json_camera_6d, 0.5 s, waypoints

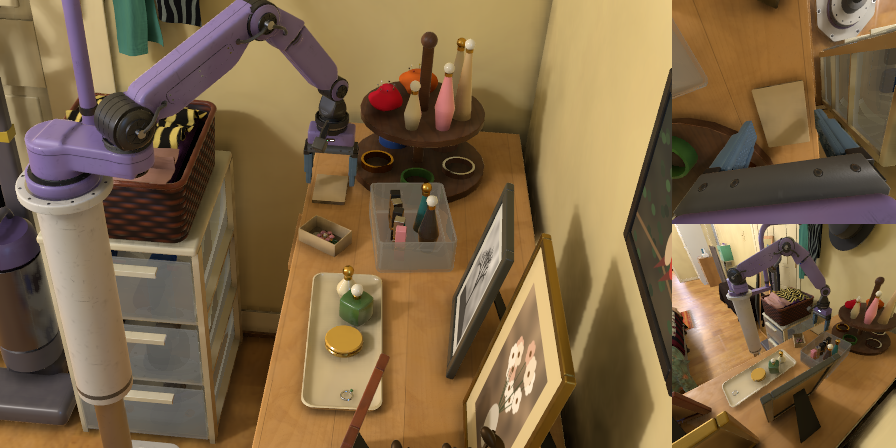R -12 -101 1833, -3 80 60, -100 -8 6, 82. Camera 1062, 2 -80 -60
{"arm": {"position": [-0.012, -0.101, 1.833], "rotation": [-0.093, 0.596, -0.797, -0.995, -0.076, 0.059], "gripper": 0.082}}

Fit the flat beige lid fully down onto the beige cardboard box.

{"arm": {"position": [-0.012, -0.082, 1.847], "rotation": [-0.094, 0.597, -0.797, -0.995, -0.077, 0.060], "gripper": 0.082}}
